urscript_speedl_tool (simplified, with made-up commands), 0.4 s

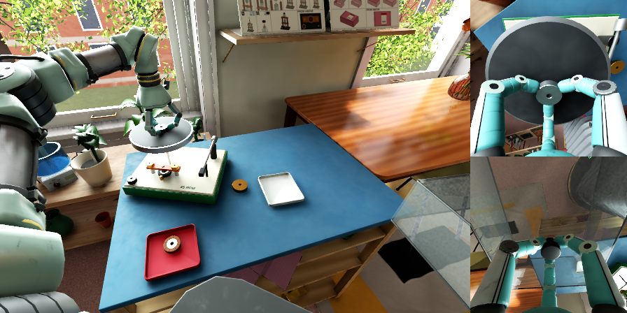R 455 231 118, 0 100 0, -91 0 41, 15, tips 0 -13 144, 14 10 144, -13 10 145. L -234 343 570, 0 100 0, 94 0 35, 32, tips 0 24 132, 21 -11 132, -21 -12 132. Base. Head 24 38. Camera 533, 0 62 78, 100 0 0

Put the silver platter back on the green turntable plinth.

right: speedl(in_tool([0.000, 0.000, 0.000, 0.00, 0.00, 0.00]), a=5)
right: rq_move(181)
right: set_thumb([0.000, 0.000, 0.000])
right: set_index([0.000, 0.000, 0.000])
right: set_middle([0.000, 0.000, 0.000])
left: speedl(in_tool([0.000, 0.000, 0.008, 0.00, 0.00, 0.00]), a=5)
left: rq_move(224)
left: set_thumb([0.000, 0.000, 0.000])
left: set_index([0.000, 0.000, 0.000])
left: set_middle([0.000, 0.000, 0.000])
set_base([0.000, 0.000, 0.000])
set_head([0.00, 0.00])
